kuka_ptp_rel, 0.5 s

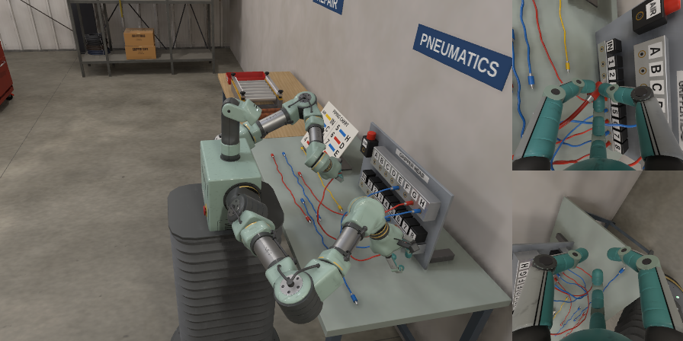R joints 145 85 -119 124 -124 94 11, 450 -432 328, 61 0 -79, -79 0 -61, 32, tips 0 -24 146, 21 12 147, -20 12 147. L joints 114 14 -111 124 123 -138 15, 500 133 265, 64 48 -60, 48 36 80, 9, tips 0 10 142, 13 -5 144, -13 -5 144. Torso joints 406. Base. Camera -152 -1137 1112, 20 83 -52, 98 -21 4

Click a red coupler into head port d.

R: PTP_REL {A1 -0.08, A2 0.00, A3 -0.05, A4 0.02, A5 -0.03, A6 -0.12, A7 0.08}
R: GRIP(31.3)
L: PTP_REL {A1 -14.52, A2 4.73, A3 18.52, A4 -6.30, A5 -23.89, A6 5.18, A7 -37.90}
L: GRIP(0.0)
L: SET_middle({middle_x 1.2, middle_y -0.6, middle_z 0.0})
